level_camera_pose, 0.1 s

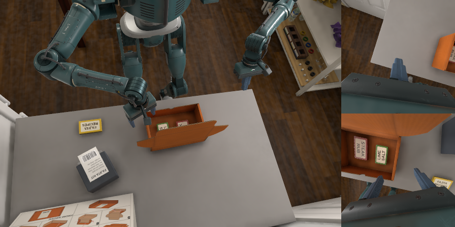R -35 894 346, 8 99 -9, -81 1 -58, 83. L 392 891 502, 10 93 -36, -96 0 -27, 0. Base. Camera 1035, 8 92 38, 100 -8 0
R491724336508599491419501442083 L598723375510593464404500473000 B500500500

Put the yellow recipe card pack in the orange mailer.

R478724337510599493435501424083
